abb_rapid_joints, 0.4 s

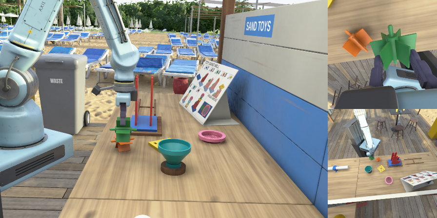R joints 57 19 8 139 -19 27 13, 261 -253 146, -3 -1 -100, -85 -52 4, 43. Torso joints 542. Base. Camera -527 -778 439, 87 42 -27, 44 -89 4
MoveAbsJ [57.1,19.3,7.9,139.1,-18.5,26.5,12.9], vmax, fine, tool0;
g_MoveTo 42.7;
Set_torso [542.0];
Set_base [0.0,0.0,0.0];

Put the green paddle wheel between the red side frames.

MoveAbsJ [45.6,12.2,10.0,127.4,-23.5,50.9,17.1], vmax, fine, tool0;
g_MoveTo 33.1;
